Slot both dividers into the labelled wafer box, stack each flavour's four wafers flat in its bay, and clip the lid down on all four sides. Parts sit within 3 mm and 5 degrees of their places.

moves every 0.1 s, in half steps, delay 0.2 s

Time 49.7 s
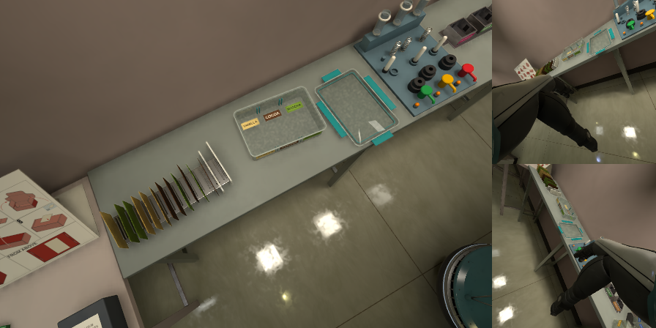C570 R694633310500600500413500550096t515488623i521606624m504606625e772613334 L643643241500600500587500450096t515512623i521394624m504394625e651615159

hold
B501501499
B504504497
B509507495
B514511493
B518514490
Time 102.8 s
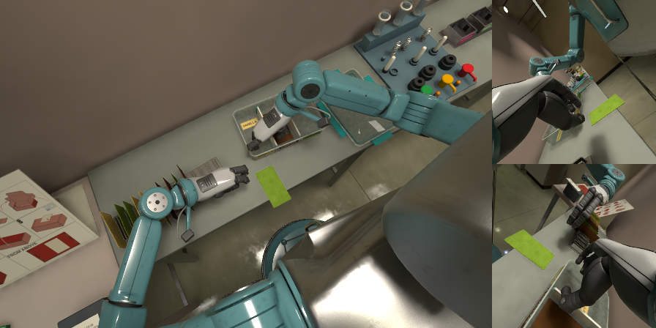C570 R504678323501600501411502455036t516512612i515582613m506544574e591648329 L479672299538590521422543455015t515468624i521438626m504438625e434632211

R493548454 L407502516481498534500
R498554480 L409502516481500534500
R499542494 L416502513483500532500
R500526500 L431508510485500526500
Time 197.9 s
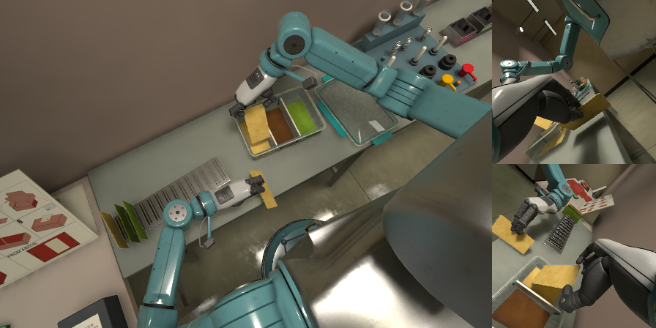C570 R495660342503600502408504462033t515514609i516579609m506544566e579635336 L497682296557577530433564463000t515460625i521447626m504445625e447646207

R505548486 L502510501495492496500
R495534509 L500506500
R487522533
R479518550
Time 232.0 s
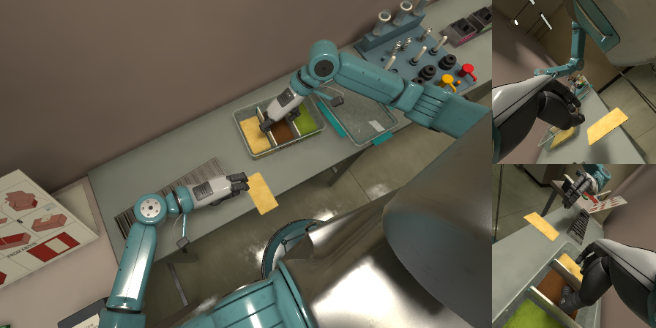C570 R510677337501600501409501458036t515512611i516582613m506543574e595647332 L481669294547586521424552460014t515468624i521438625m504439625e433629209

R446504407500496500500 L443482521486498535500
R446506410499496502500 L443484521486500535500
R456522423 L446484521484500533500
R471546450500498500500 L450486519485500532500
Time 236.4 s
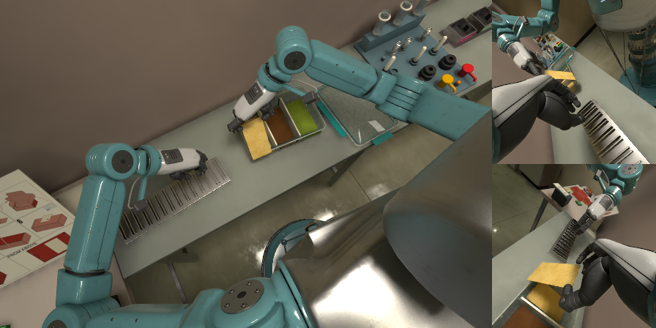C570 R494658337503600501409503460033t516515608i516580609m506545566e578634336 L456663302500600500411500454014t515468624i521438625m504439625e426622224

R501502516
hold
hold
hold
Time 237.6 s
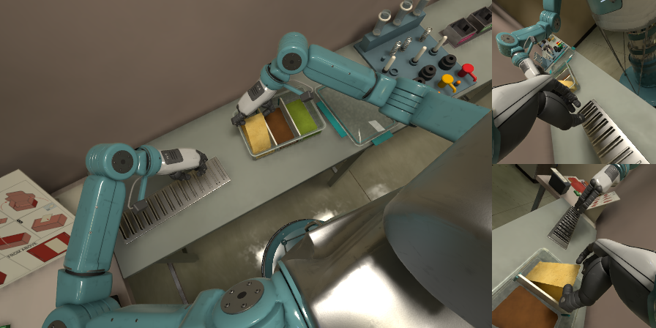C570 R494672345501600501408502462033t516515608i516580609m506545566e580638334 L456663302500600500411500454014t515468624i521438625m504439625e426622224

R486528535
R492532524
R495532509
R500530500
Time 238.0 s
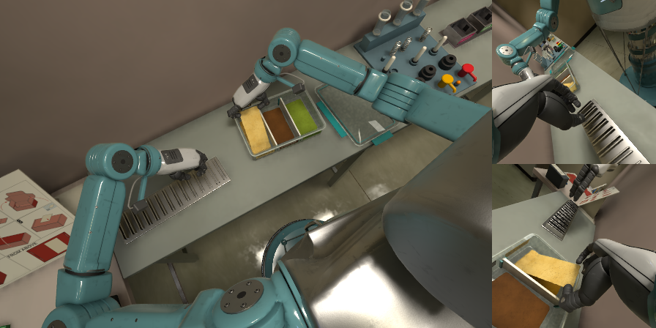C570 R491678353502600501408502462033t516515608i516580609m506545566e575635334 L456663302500600500411500454014t515468624i521438625m504439625e426622224

R501522496
R502512497
R501506498
hold
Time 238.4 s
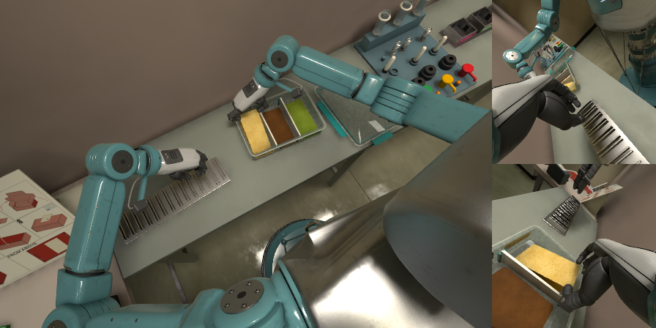C570 R491682353501600501408502462033t516515608i516580609m506545566e575636333 L456663302500600500411500454014t515468624i521438625m504439625e426622224

R500500500
hold
Rt500503499i500496499
Rt500501500i500499500
Rt500499501i500501501
Rt500498502i500502502
Rt500498503i500502503
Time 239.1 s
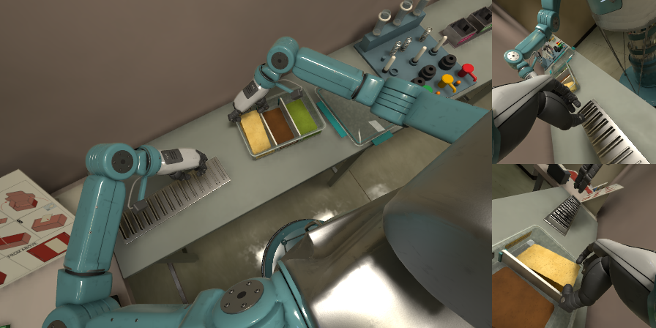C570 R491683352501600501408502462033t516515609i516581609m506545566e575637333 L456663302500600500411500454014t515468624i521438625m504439625e426622224

Rt500498503m500499504
Rm500499505
Ri500499501m500500506
Rm500500505
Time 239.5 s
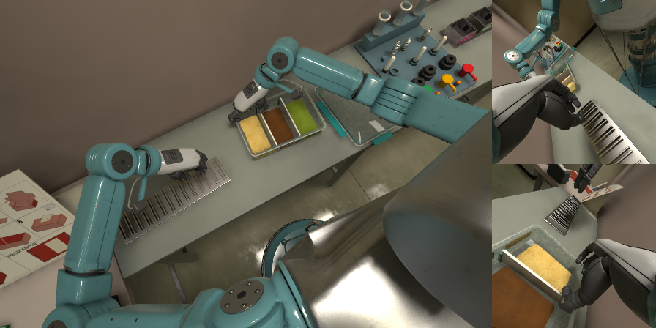C570 R491683353501600501408502462036t515512612i516583612m506544569e575637333 L456663302500600500411500454014t515468624i521438625m504439625e426622224

hold
hold
R500488500
R500476500
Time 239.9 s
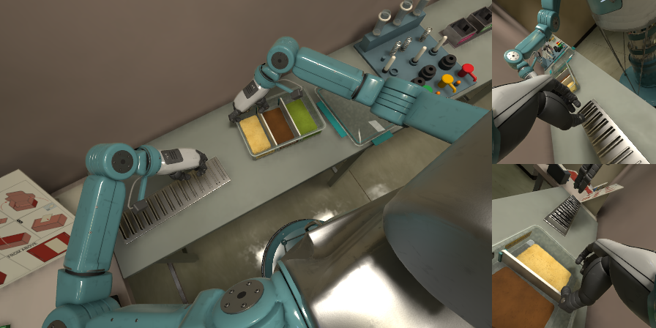C570 R491682353501600501408502462036t516512612i516582613m506544574e575637333 L456663302500600500411500454014t515468624i521438625m504439625e426622224

R500470500
R500474500
R500484500
hold
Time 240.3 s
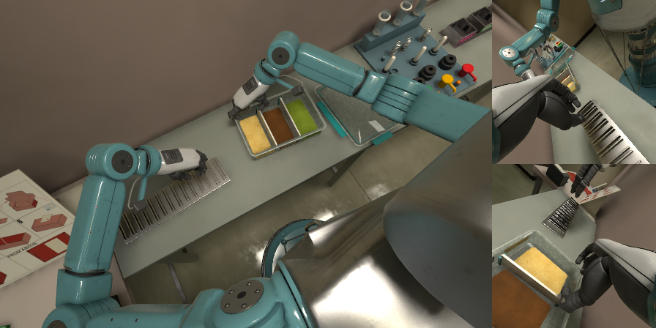C570 R491677353501600501408502462036t516512612i516582613m506544574e575635334 L456663302500600500411500454014t515468624i521438625m504439625e426622224

hold
R500500500i500501500
Rt514506502i500509502m500500506
Rt540526500i502530502m498510532
Rt553548488i504545495m497553551
Rt541564472i508548484m498597529
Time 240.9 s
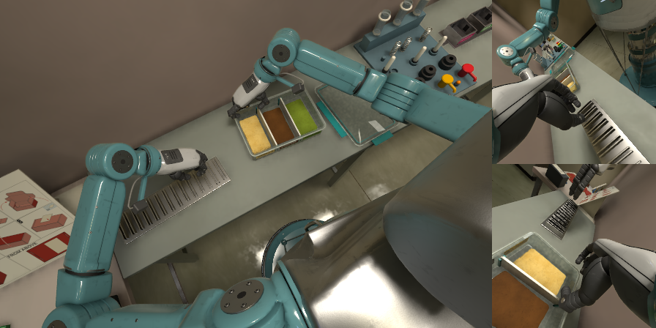C570 R491676353501600501408502462036t523514614i515587615m506543578e575635334 L456663302500600500411500454014t515468624i521438625m504439625e426622224

Rt509566463i509531484m500598495
Rt487550470i507514490
Rt484527483i504506494m501519487
Rt489510495m500506495
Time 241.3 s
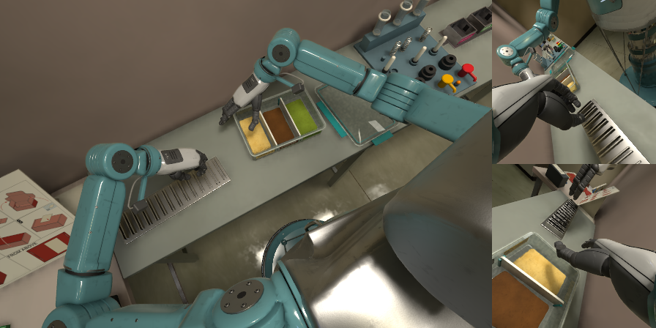C570 R491676353501600501408502462040t572585585i524640601m504641613e575635334 L456663302500600500411500454014t515468624i521438625m504439625e426622224

Rt493503501i501502497m500503497
R506496499501500496500t496502500i500500499
R516494499502500491500
R530488498505502486500
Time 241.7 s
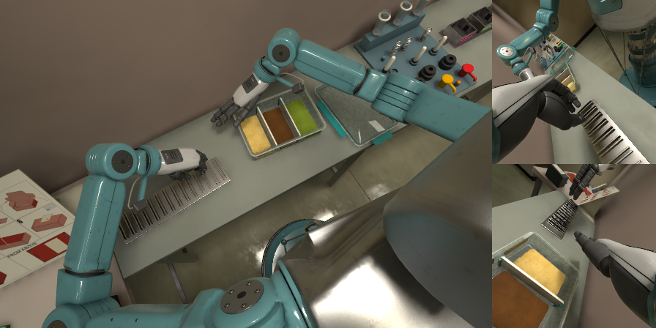C570 R491676352502600501408502462030t557603575i527644597m504653603e575635334 L456663302500600500411500454014t515468624i521438625m504439625e426622224

R541482496509502479500t501499500
R552476495511500473500t501499500
R558474494512500469500t499500500
R561476494512500469500t499500500
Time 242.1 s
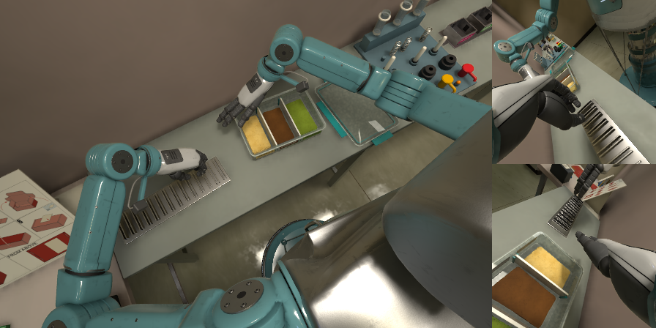C570 R499673352514599506408515463030t556604574i526643597m504654602e579634337 L456663302500600500411500454014t515468624i521438625m504439625e426622224

R559478495512500469500e516476522
R551496496509500472500e516476522
R537518498506500479500e511488511
R520538498503500490500
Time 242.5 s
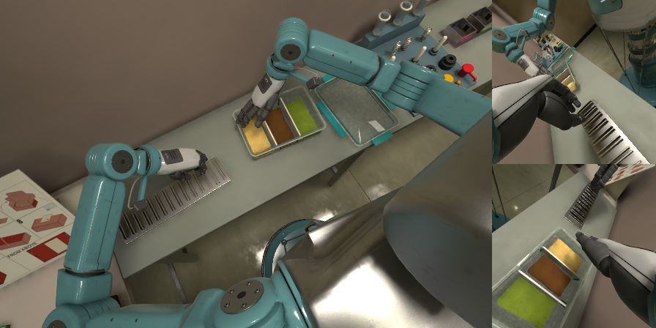C570 R512668351536592515415539465030t555604574i526643597m504654602e582629341 L456663302500600500411500454014t515468624i521438625m504439625e426622224

R507550498
R500544500
R499530502
R500516500
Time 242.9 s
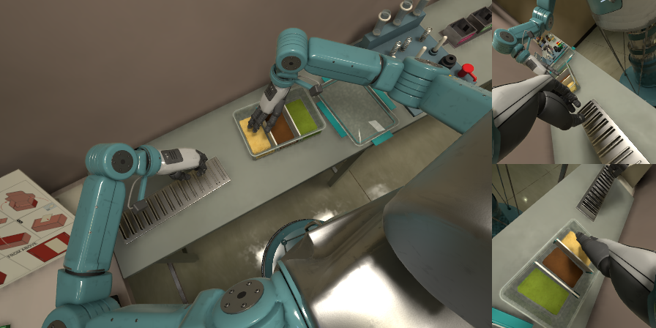C570 R516676351542589517417545466030t555604574i526643597m504654602e584632340 L456663302500600500411500454014t515468624i521438625m504439625e426622224

R500506500500500500500
R500500500
hold
R498500499
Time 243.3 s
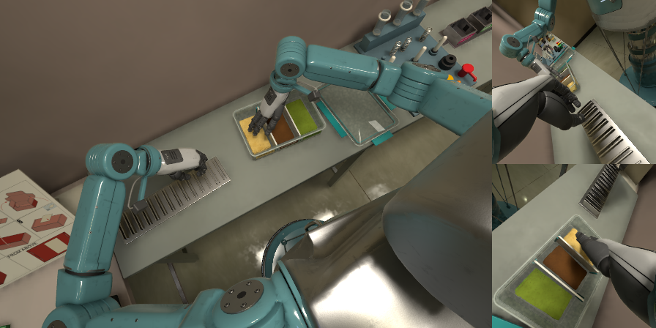C570 R516679351542589517417545466030t555604574i526643597m504654602e584633340 L456663302500600500411500454014t515468624i521438625m504439625e426622224

R500508500
R500516500
R500516500
R500510500
R500506500
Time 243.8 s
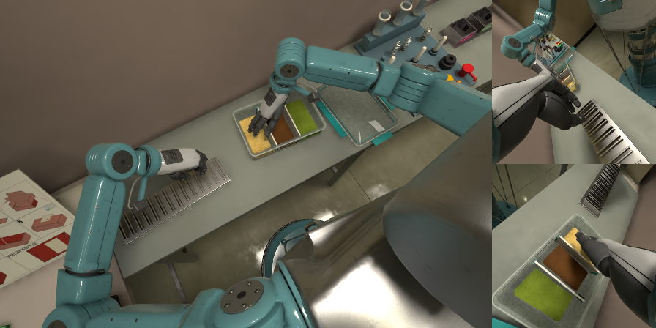C570 R516681351542589517417545466030t555604574i526643597m504654602e584633339 L456663302500600500411500454014t515468624i521438625m504439625e426622224

R500506500
hold
hold
hold
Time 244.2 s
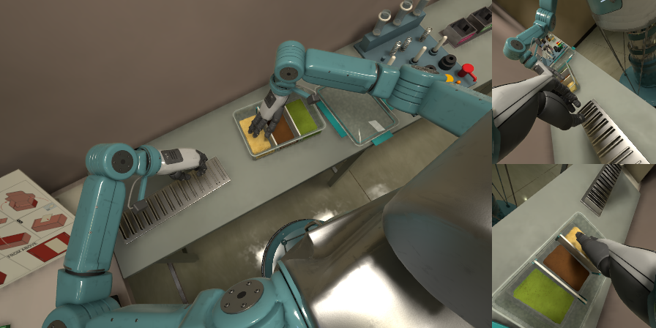C570 R516683351542589517417545466030t555604574i526643597m504654601e584634339 L456663302500600500411500454014t515468624i521438625m504439625e426622224

hold
R504500501m500499501
R508500499
R510502497
R509502495
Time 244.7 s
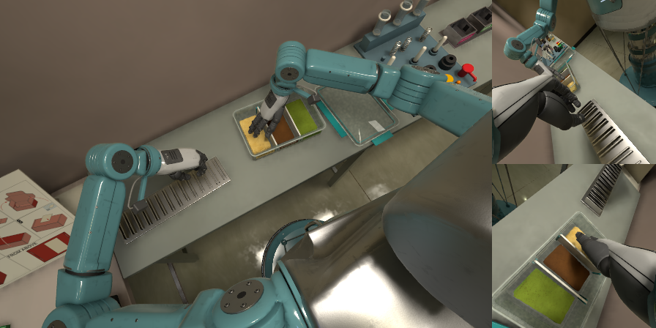C570 R517683351542589517417545466030t555604574i526643597m504653602e585634339 L456663302500600500411500454014t515468624i521438625m504439625e426622224

R509500495m501499501
R508500493
R505500494
R503502492
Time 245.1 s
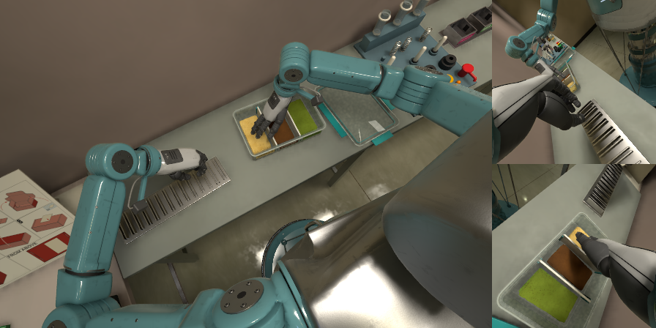C570 R519683350542589517417545466030t555604574i526643597m504653602e587635339 L456663302500600500411500454014t515468624i521438625m504439625e426622224

R505502491
R503500492
R502500497
hold
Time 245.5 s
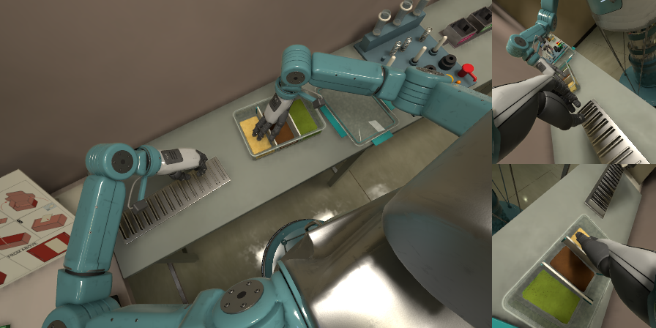C570 R519683348542589517417545466030t555604574i526643597m504653602e588636339 L456663302500600500411500454014t515468624i521438625m504439625e426622224

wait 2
R502502501501500498500m500500501
R504504501
R504504501
R507504501m500500501
R508502499
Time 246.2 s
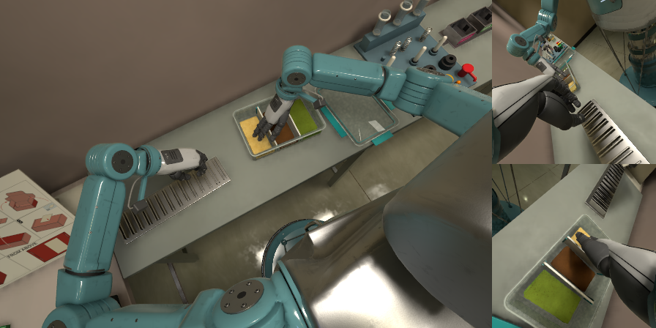C570 R520683348542589517417545467030t555604574i526643597m504655601e588636339 L456663302500600500411500454014t515468624i521438625m504439625e426622224

R508502499
Rm500499501
hold
hold
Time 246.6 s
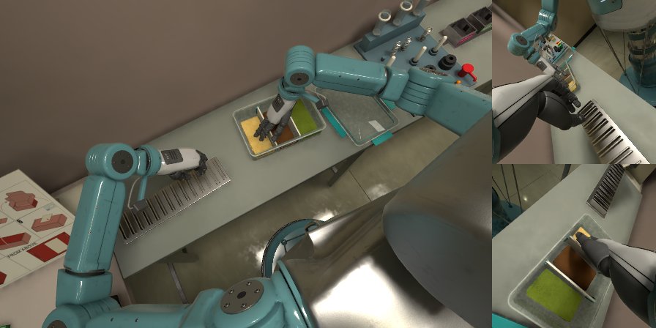C570 R521683348541589517417545466030t555604574i526643597m504655601e590636339 L456663302500600500411500454014t515468624i521438625m504439625e426622224

Rm501498501
R499502502m501500500
R497502500m501499500
R496502499m500500499
R496502499m500500498
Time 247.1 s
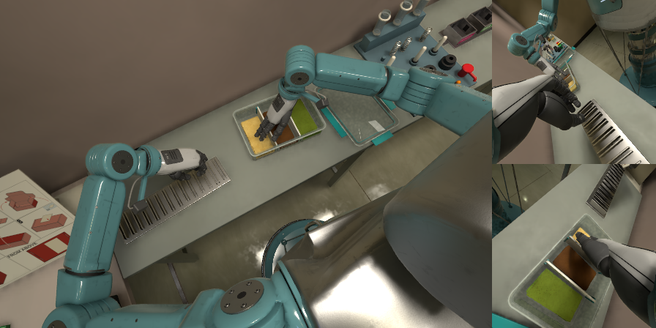C570 R521683348541589517417545466030t555604574i526643597m505653603e589636339 L456663302500600500411500454014t515468624i521438625m504439625e426622224

Rm500501497
Rm499501497
Rm499502496
Rm499503494
Rm499504493
R500502503m499504492
R498502503m499505491
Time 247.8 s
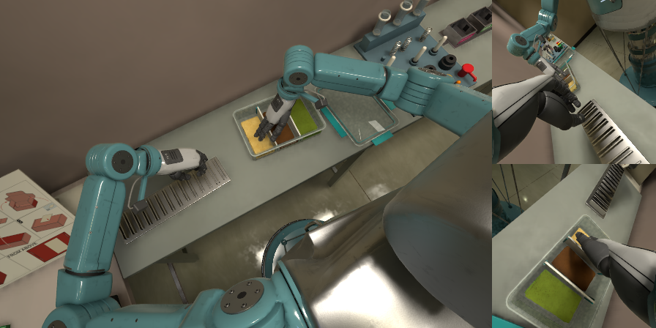C570 R520683348541589517417545466030t555604574i526643597m505653603e589636339 L456663302500600500411500454014t515468624i521438625m504439625e426622224

R496500505m499503492
Rm500501497
Rm500499502
Rm501497506
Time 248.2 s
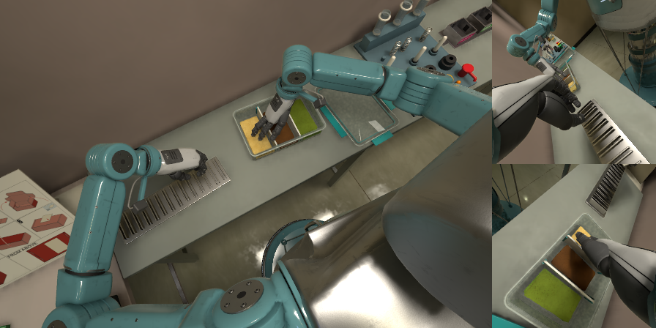C570 R520683349542589517418546467032t555604574i526643597m504658594e588636339 L456663302500600500411500454014t515468624i521438625m504439625e426622224

hold
Rm500498504
hold
R499502502
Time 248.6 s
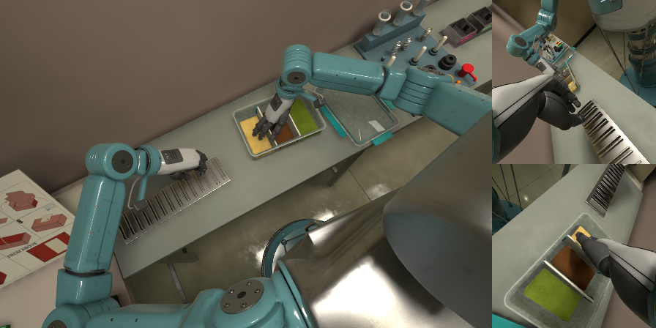C570 R520683349542589517418546467031t555604574i526643597m504655599e588636339 L456663302500600500411500454014t515468624i521438625m504439625e426622224

R499504502m500498503
Rm500497504
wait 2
R502502501
R502500501m500497503
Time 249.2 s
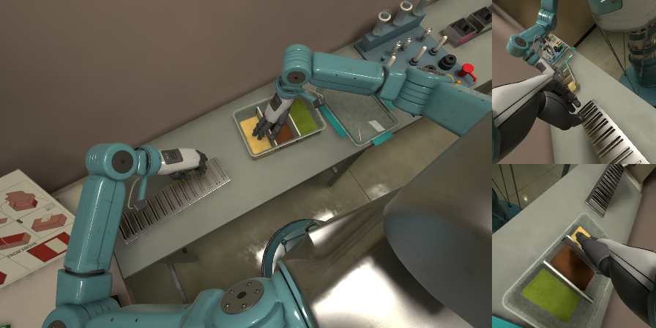C570 R520683349541589517417545466030t555604574i526643597m505654601e588636339 L456663302500600500411500454014t515468624i521438625m504439625e426622224

hold
R500500503m499497503
R499502504
R499502504
hold
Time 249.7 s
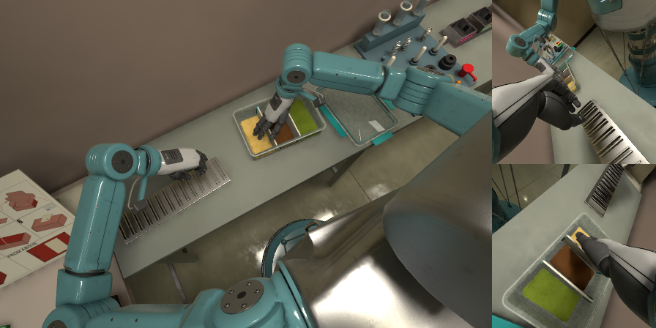C570 R520683350542589517417545466029t555604574i526643597m504652603e587635339 L456663302500600500411500454014t515468624i521438625m504439625e426622224

Rm500499501
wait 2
R498502503
R496502505
R492500507m498500501
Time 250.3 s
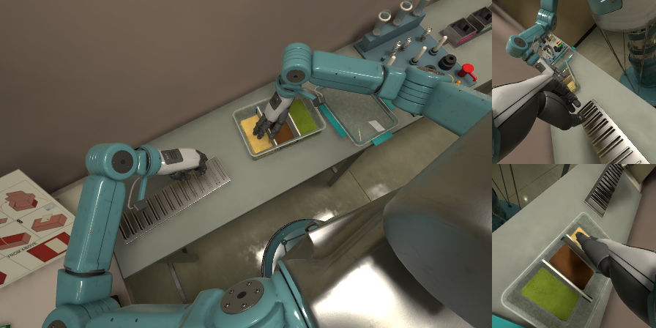C570 R519683350542589517417545466029t555604574i526643597m505652603e587635339 L456663302500600500411500454014t515468624i521438625m504439625e426622224

R492502507
R491502505
R491502505m500498502
R489500507m500497503
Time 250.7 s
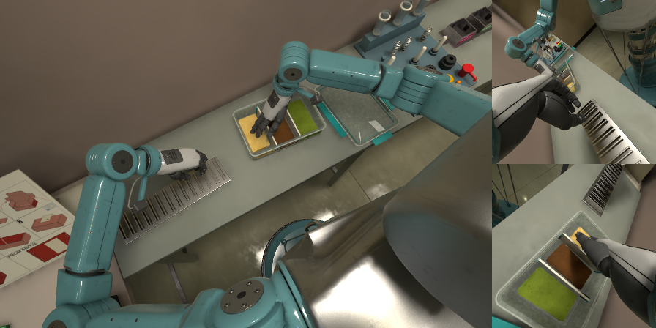C570 R518683351542589517417545466030t555604574i526643597m504654602e585634339 L456663302500600500411500454014t515468624i521438625m504439625e426622224

R489502507
R494502505m499500499
R498502503
Rm498501498
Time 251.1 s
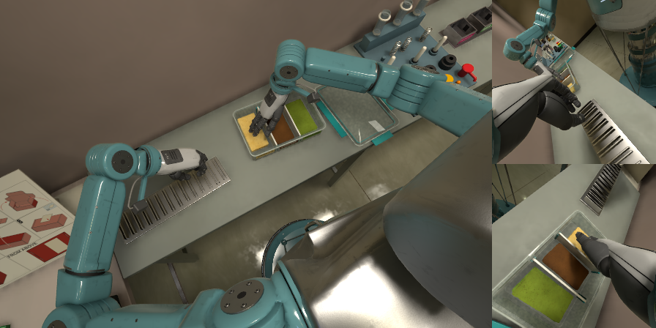C570 R516683352542589517417545466029t555604574i526643597m505652604e583634339 L456663302500600500411500454014t515468624i521438625m504439625e426622224

hold
Rm499499501
R501502498
R502502497
R505502494m499499502
R508502493m499499502
